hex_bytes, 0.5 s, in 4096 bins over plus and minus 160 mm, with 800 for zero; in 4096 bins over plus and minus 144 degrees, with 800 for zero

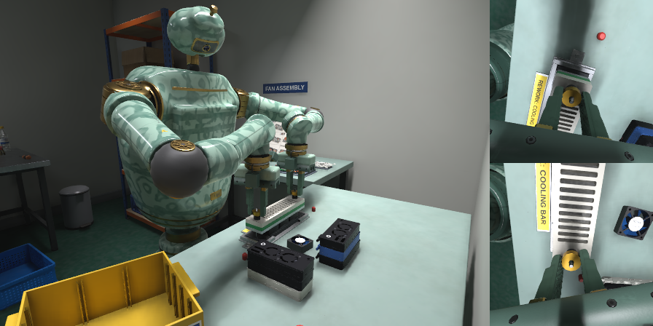R 29 289 698, 0 100 1, 93 1 -37, 24. L 158 288 855, 0 100 -1, 81 0 -58, 24. Base. Camera 1179, 0 22 98, 100 1 0

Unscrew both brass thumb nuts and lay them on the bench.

8008007F77FF7FA58FE3D8087F78008007FE590E3E800800800
